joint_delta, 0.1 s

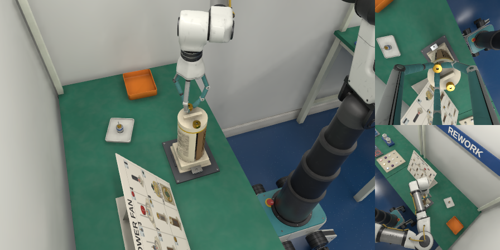R joints 77 55 -87 124 79 -87 -51, 482 -206 253, 0 1 -100, -51 86 0, 19, tips 0 -16 198, 13 9 199, -14 7 199. Torso joints 534. Base. Camera 701 428 979, -20 -60 -78, -96 29 3

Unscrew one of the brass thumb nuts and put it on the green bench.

R511500488498506506165485t500512497i483487492m519492493 B500500500
